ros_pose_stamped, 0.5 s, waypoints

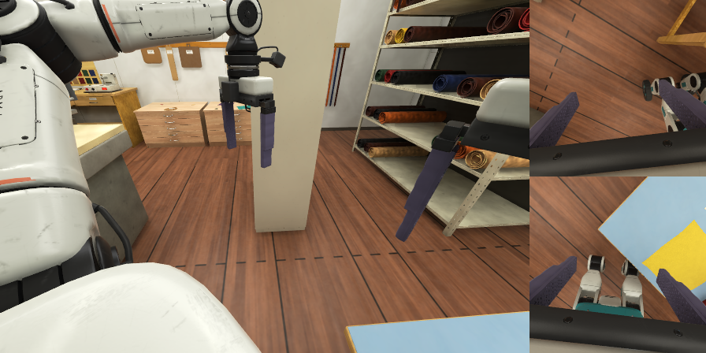R 373 9 337, 0 0 -100, 0 -100 0, 128. L 386 424 320, 0 0 -100, 0 -100 0, 128. Base. Head 49 32. Camera 129 68 517, 56 64 -52, 75 -66 0
right_pose: {position: {x: 0.3728, y: 0.0095, z: 0.3372}, orientation: {x: -1.000, y: 0.000, z: 0.000, w: 0.001}}
right_gripper: {position: 0.1280}
left_pose: {position: {x: 0.3859, y: 0.4239, z: 0.3199}, orientation: {x: -1.000, y: 0.000, z: 0.002, w: 0.000}}
left_gripper: {position: 0.1280}
base: {forward: 0.0000, left: 0.0000, turn_left: 0.000}
head: {pan: 0.849, tilt: 0.551}

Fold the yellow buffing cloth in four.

right_pose: {position: {x: 0.3728, y: 0.0091, z: 0.3372}, orientation: {x: -1.000, y: 0.000, z: 0.000, w: 0.000}}
left_pose: {position: {x: 0.3854, y: 0.4240, z: 0.3199}, orientation: {x: -1.000, y: 0.000, z: 0.000, w: 0.000}}
base: {forward: 0.0206, left: -0.0028, turn_left: -0.304}
